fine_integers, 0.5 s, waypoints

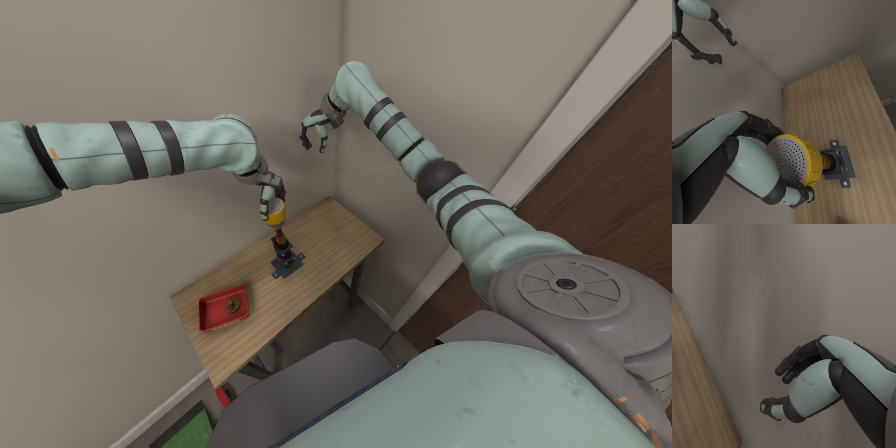R 628 -240 1080, 0 0 -100, 78 62 0, 30, tips 12 18 105, 18 60 105, 4 60 106. L 481 -67 1043, -21 21 -95, -71 64 30, 55, tips 13 -6 105, 18 -74 105, 3 -74 105. Base. Camera 92 -35 1445, 55 -29 -78, -44 -90 2
62772,-23967,108021,-13636,-28284,45,2985,1249,1788,10480,1764,6047,10521,354,6020,10560,48061,-6710,104309,12240,-27392,-4263,5497,1273,-621,10463,1799,-7388,10515,282,-7369,10538,0,0,0

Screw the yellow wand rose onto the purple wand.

62769,-24036,108025,-13635,-28284,37,2978,1261,1762,10482,1759,6061,10551,357,6026,10557,47917,-6753,104332,-4929,-31153,-4996,3985,1373,-2921,10163,1671,-5585,10312,374,-6466,10437,10,-13,0
